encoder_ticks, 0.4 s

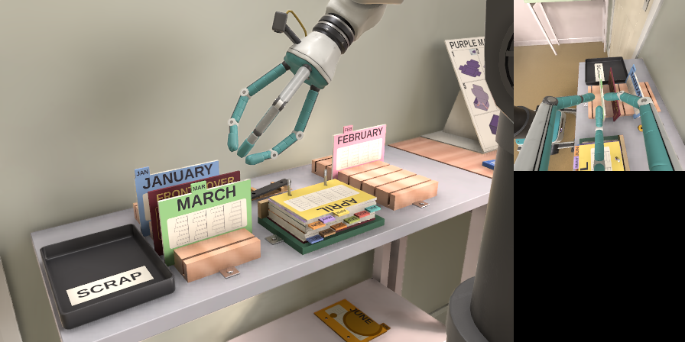R joints 26 49 -50 116 79 -57 78, 456 -43 942, 3 71 -71, 84 -41 -36, 21, tips 0 -17 199, 15 8 199, -15 8 200. Torso joints 532. Base. Camera -93 255 1144, 81 -47 -35, -51 -86 -2
2345,2600,1476,3368,2947,1397,2933,21,0,-17,199,15,8,199,-15,8,200,532,0,0,2048

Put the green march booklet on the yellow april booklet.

2474,2503,1372,3351,2826,1216,2944,21,0,-17,199,15,8,199,-15,8,199,532,0,0,2048
